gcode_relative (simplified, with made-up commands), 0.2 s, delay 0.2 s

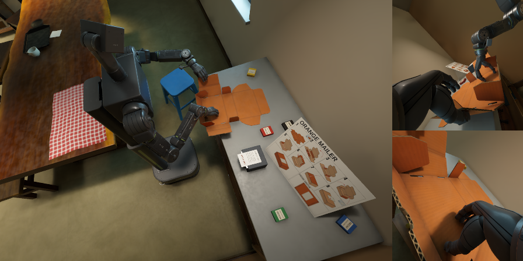R 425 -34 15, 0 0 -100, 97 25 0, 51, tips 13 8 104, 18 71 105, 3 71 105, -10 71 102, -23 73 92. L 442 205 108, 22 -54 -82, -30 76 -58, 50, tips 10 -8 104, 17 -70 105, 4 -71 105, -10 -71 102, -23 -73 92. Base. Camera 305 -661 1119, -1 45 -89, 95 -27 -14

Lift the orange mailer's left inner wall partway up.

T1 G91 G1 X0.0 Y0.0 Z0.0 A0.0 B0.0 C0.0 S53.2
T2 G91 G1 X-2.7 Y-31.3 Z3.6 A6.8 B2.0 C-3.5 S47.1
